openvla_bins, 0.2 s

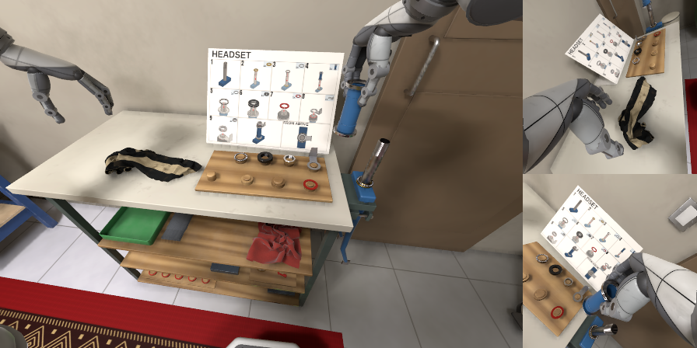R 186 -157 384, 0 73 68, -9 -68 73, 25, tips 15 28 134, 26 70 136, 7 69 135, -11 46 60. L -435 -149 482, 0 74 67, -82 38 -42, 81, tips 11 -2 134, 25 -100 136, 7 -100 135, -11 -100 131. Base. Head 5 42. Camera 390, 0 -74 -67

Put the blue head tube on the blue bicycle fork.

165 126 125 130 127 129 26 128 128 128 128 128 128 128 128 128 128 128 128 128 128 128 128 128 128 200 128 128 128 128 128 128 128 128 128 128 128 128 128 128 128 128 128
